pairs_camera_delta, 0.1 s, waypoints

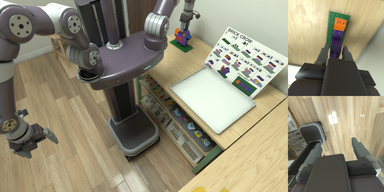R -407 204 642, 2 60 80, -83 45 -32, 94. L 323 -536 1287, 1 60 80, 78 -51 37, 43. Base. Camera 866, -2 -60 -80

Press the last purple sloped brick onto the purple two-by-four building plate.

R: position x=+0 y=+0 z=+0 | L: position x=-1 y=-11 z=-25 | base forward=+0 left=+0 turn_left=+0.0
